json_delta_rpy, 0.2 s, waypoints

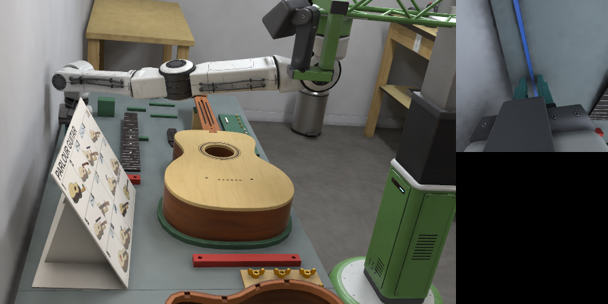R 980 -224 881, 7 1 -100, -99 -12 -7, 24. Base. Camera 852 1390 1624, -20 -89 -41, -98 16 12

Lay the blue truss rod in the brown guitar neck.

{"arm": {"position": {"x": 0.2, "y": 0.0, "z": -5.5}, "rotation": {"roll": 0.0, "pitch": -0.1, "yaw": 0.0}}, "base": {"forward": 0.0, "left": 0.2, "turn_left": 0.0}}
